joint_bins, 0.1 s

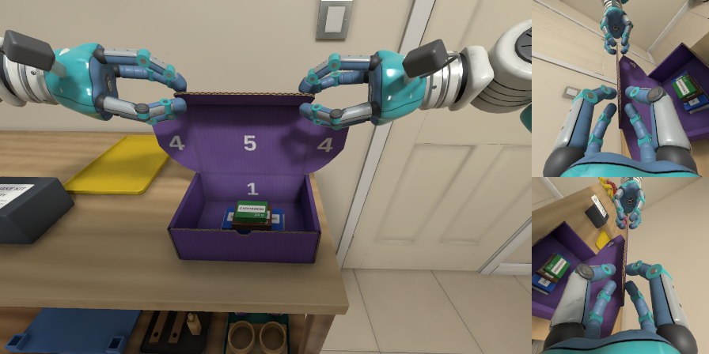R joints 25 29 -23 105 90 -51 26, 467 -60 244, 25 94 -22, 94 -18 29, 23, tips 0 -18 123, 18 0 123, 0 18 123, -18 0 123. L joints 28 49 -33 106 114 -39 14, 467 120 252, 26 -94 -21, -93 -19 -30, 22, tips 0 19 124, 16 0 124, 0 -16 123, -18 0 124. Torso joints 583. Base. Head 0 36. Camera 164 0 333, 81 0 -58, 0 -100 0

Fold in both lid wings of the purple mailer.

126 131 132 127 135 125 126 63 128 127 128 127 128 128 128 128 128 127 128 128 125 131 133 126 134 122 125 59 128 128 128 129 128 128 128 127 128 128 128 128 128 128 128 128 128 128
